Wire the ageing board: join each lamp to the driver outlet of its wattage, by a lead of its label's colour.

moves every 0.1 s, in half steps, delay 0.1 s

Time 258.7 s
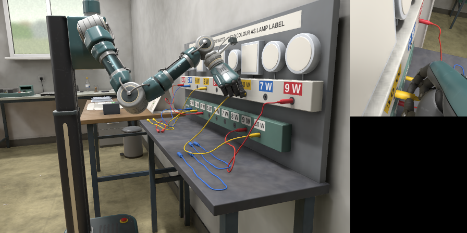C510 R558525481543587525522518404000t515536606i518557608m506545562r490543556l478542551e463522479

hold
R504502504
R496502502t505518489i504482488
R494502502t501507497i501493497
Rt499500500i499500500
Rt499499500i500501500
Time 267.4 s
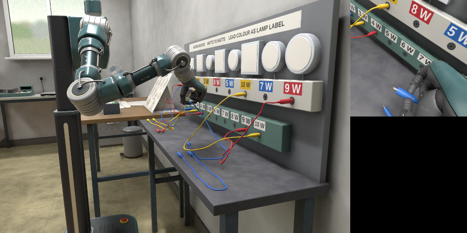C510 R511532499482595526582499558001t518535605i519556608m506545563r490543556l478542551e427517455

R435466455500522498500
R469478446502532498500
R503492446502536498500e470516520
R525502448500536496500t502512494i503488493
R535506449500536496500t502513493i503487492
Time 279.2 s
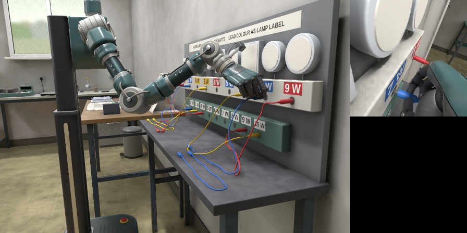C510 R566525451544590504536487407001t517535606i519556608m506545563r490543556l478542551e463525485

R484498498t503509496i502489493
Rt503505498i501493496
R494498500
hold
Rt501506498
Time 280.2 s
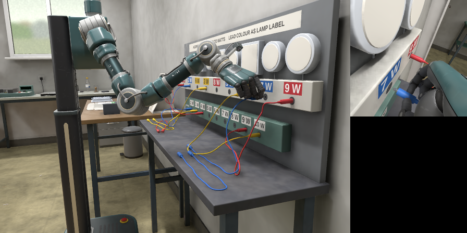C510 R563525451543590505538487408002t519534606i519557608m506545563r490543556l478542551e461526484

R504498504500496502500
R506498504
R506498504
R506496504
R506496506
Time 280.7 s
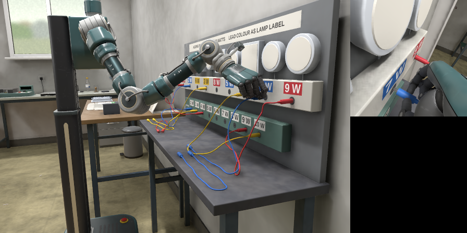C510 R565525451541591507541488410002t519534606i519557608m506545563r490543556l478542551e463525483

R506498506t501507497i501492495
Rt501508497i501491495
Rt502510496i502490494
Rt502511495i502488493
R500498504t503513494i503487491
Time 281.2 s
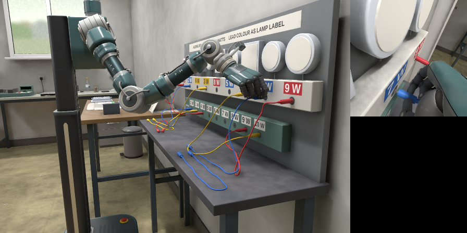C510 R566524451541591506541488410001t518534606i518556608m506545563r490543556l478542551e464524484

R494498504t503514494i502485490
R486496504i499484488
R480498500t503511495i502487491
R482498496t502507498i502491495
R488498496t501505499i501493496
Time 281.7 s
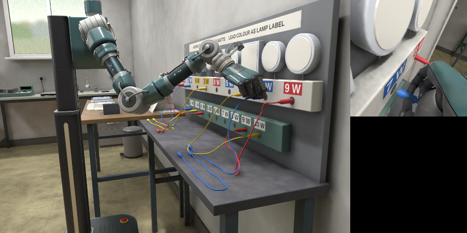C510 R565524451541591507541488410001t519535606i518557608m506545563r490543556l478542551e462525483

hold
Rt501506498
Rt501506497
R494498500
R476500492e480506486
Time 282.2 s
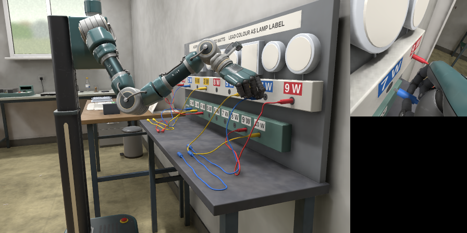C510 R563524451541591507541488410002t519534607i518557608m506545563r490543556l478542551e461526483

R456506481
R441520463500502502500
R437534447502504504500
R437546435502504506500
R437550429502504506500
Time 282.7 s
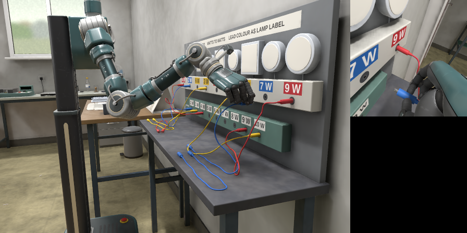C510 R552529443540591507540489409002t519534606i518557608m506545563r490543556l478542551e452529479

R437554429502506506500
R439554429502506506500t501507497i502492495
R443560429502506506500t501509496i502491494e456500479
R451564431502506506500t501510496i502489493
R473576442504508508500t501511495i502488492
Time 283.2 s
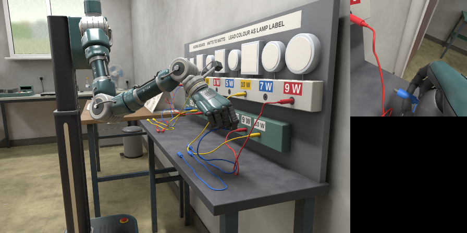C510 R538542425536593507537493407002t519534606i519557608m506545563r490543556l478542551e438530474

R499586458504508508500t502513494i503487491
R528584480502506506500t502514493i503486490
R544574499502504504500
R538554507500504504500
R522538506
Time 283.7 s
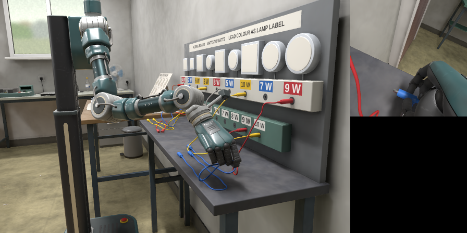C510 R538566414530595509532499405001t518535606i519556608m506545563r490543556l478542551e443529474

R510528504500502500500t502511495i503487492
R504526504t502507497i502491494
R502526502t501505499i501493496
R500524502t501504499i501494497
R498514502t500502499i500498499
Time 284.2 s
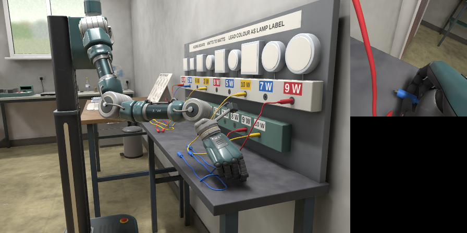C510 R542574414529595509530500405001t519534606i519556608m506545563r490543556l478542551e447529476

Rt500500499i500501500
Rt500499500i500501500
R498500502500500502500t500498500i500501499
Rt500497500i500502500
Rt499494500i499507500m500500502r500499501l500499501
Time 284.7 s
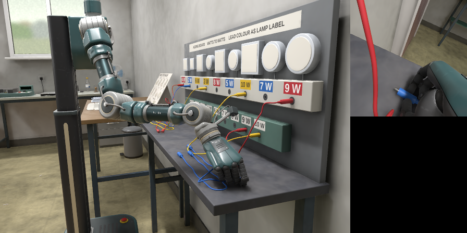C510 R542577414528595509530500405004t519533606i518558608m506545563r490543556l478542551e448528476

Rt499494500i499508500m500499506r500499502l501497503
Rt499498501i499508500m500498507r500498506l501497504
Rm500499507r500499504l501499505
Ri500501500m500500506r500499508l500499506
Rt500503499i501496499r500499505l500500504
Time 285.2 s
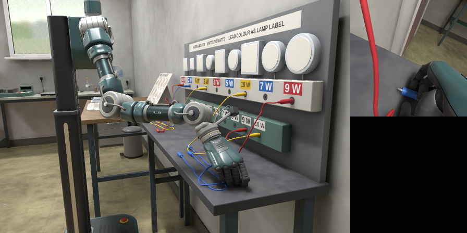C510 R542577414528596509530500405012t518528606i517567608m506543570r490541561l479539555e448528476

R498498500t500508497i501491497m500500499r500500501l501500500
R498496500t501513495i502487495m500500497r500500497l501501497
R496488500t501510496m500500497
R490468500t500494502i499505503m500500502r500500502l500500502
R484452498t499492503i499507503m500500502r500500502
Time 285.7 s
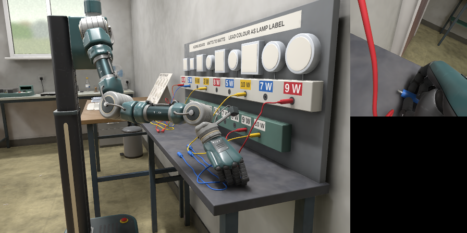C510 R542576414528596509530500405001t518536604i519559605m506543570r490540562l479540556e448528476

R482446496t499491503i499508503m500500502r500500502l500500502
R484450496t499497501i499503501m500500502r500500502l500500502
R490468498i500499500l500500501
Rt500502499
hold
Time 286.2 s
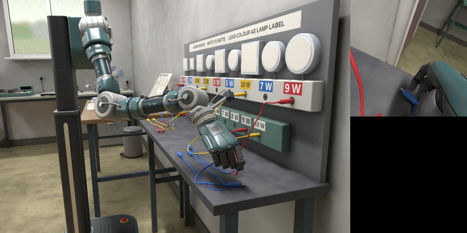C510 R538565413528596509530500405012t517528607i517566608m507543573r490540566l479539559e445529474

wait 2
R496498502
R490498498500504496500
R480500492502510490500
R470502484504514484500e474510506
R460504479504520478500e466514510
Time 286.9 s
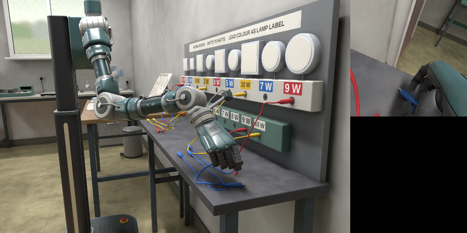C510 R537565413530595508528499404010t517529606i518565608m507543574r490540566l479539560e443530475

R460504479504520478500
R466504485504516482500
R478502490502512488500
hold
R496498500
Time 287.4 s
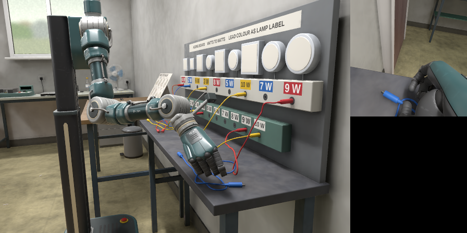C510 R529566407548588505512500401010t517529606i518565608m507543574r490540566l479539560e435533479

hold
hold
R510510500
R522524500
R530532500
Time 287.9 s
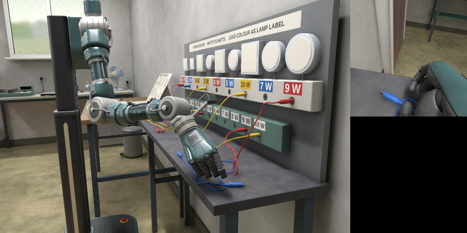C510 R530568407548588505512500401010t517529606i518565608m507543574r490540566l479539560e436533479

R528532500
R520526500
R510520500500502500500
R504516500
R502516502t500501500i500497499
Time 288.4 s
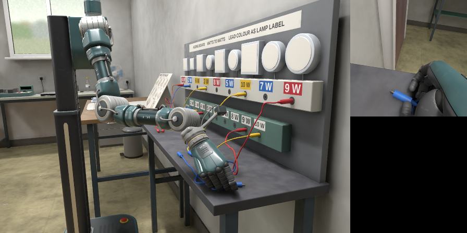C510 R536575406548588505511500401010t517529606i518565608m507543574r490540566l479539560e443532479

R500510504t500503501i500495500
Rt500503500
R498504506t500504500i501495500
R498504508t500503500i501495500
Rt500503500i501495500
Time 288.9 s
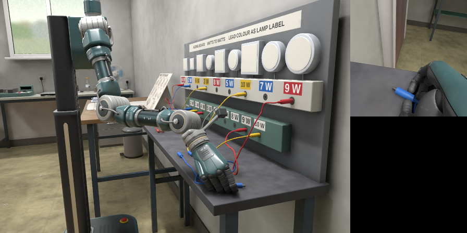C510 R537577407548588504511499401004t518533606i518559608m507543574r490540566l479539560e444531479

Rt500499500i500498499
R496504506t500503498i500495497m500500498r500500498l500500498
Rt500507497i501492496m500500497r500500497
Rm500500497l501500497
R496502504t500507497m500500497r500500497
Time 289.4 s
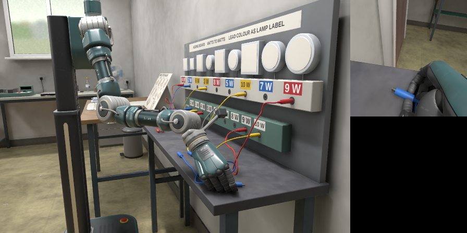C510 R537577407548588504511499401001t518534606i519557607m507543572r490540564l478539558e444532480

Rt501507497i502492496m500500497r500500497l501501498
Rm500500497l501500498
R496500504t501509496i502491495m500500497r500500497l500500498
R488484502t502513494i502487492m500500497l500500498
R478464500t501512495i501487493m500500497r499500497l500500498
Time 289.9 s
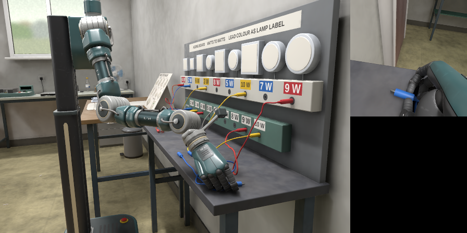C510 R536577408548588505511500401000t518535605i520557608m507543567r491540560l479540554e443532480

R466448498t501507497i501491496m500500497r499501497l500501498
R462444505500498500500t501506498i501493497m500501498l500501498
R472444526500496500500t501507497i500492496m500501498
R491442548500494502500t502508496i501491494m500501499r500501499l500501499
R515438564500492504500t502510495i502489493m500501499
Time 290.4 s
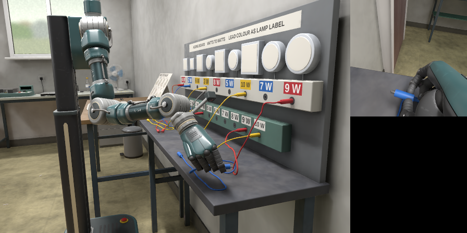C510 R529563411548588505512500401001t517535606i519557608m507544563r490541557l478541552e436534480

R533432568500490504500t502511494i502488492r500502499e520498502
R543432567500490504500t502513494i503487492e530494498
R545430563498492504500t502514493i501486491
R545430563498492504500
R545430565500490504500t502512494i502488493
